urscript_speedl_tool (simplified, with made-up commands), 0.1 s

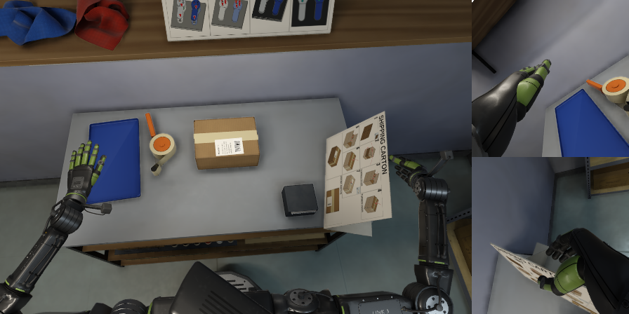R 561 942 455, -39 52 76, 84 54 6, 40, tips 15 20 124, 21 74 125, 4 75 125, -13 75 122, -28 78 109. L -460 964 408, -3 86 50, 5 50 -86, 28, tips 56 -104 74, 26 -140 101, 4 -153 102, -17 -145 97, -40 -124 84. Base. Camera 1237, 1 90 44, 100 -1 0

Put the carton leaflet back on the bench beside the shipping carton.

right: speedl(in_tool([0.000, 0.000, 0.000, 0.00, 0.00, 0.00]), a=5)
right: rq_move(151)
right: set_thumb([-0.001, 0.012, 0.000])
right: set_index([0.000, -0.014, -0.001])
right: set_middle([0.000, 0.000, 0.000])
right: set_ring([0.000, -0.017, 0.001])
right: set_little([0.000, 0.000, 0.000])
left: speedl(in_tool([0.000, 0.000, 0.000, 0.00, 0.00, 0.00]), a=5)
left: rq_move(180)
left: set_thumb([0.000, 0.000, 0.000])
left: set_index([0.000, 0.000, 0.000])
left: set_middle([0.000, 0.000, 0.000])
left: set_ring([0.000, 0.000, 0.000])
left: set_little([0.000, 0.000, 0.000])
set_base([0.000, 0.000, 0.00])
